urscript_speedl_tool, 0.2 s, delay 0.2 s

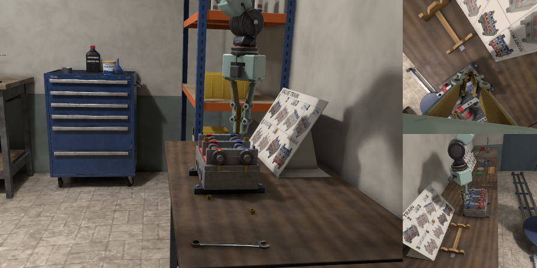R 142 259 1218, 0 100 0, 81 0 -58, 12. Base. Camera 427, 1 23 97, 100 -3 0

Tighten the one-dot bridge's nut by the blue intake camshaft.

speedl(in_tool([0.001, 0.001, 0.001, 0.00, 0.00, 1.52]), a=5)
rq_move(255)
set_base([0.000, 0.000, 0.00])
